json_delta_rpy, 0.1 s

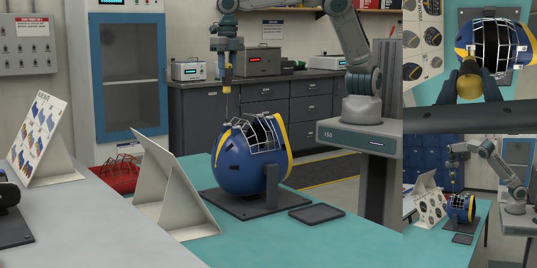R 589 -188 1196, 0 -1 -100, -100 9 0, 31. Base. Camera 1641 933 1331, -63 -75 -22, -77 64 -1

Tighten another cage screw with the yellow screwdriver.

{"arm": {"position": {"x": -0.1, "y": 0.9, "z": -0.1}, "rotation": {"roll": 0.0, "pitch": 0.1, "yaw": -12.3}, "grip": 0.20}}
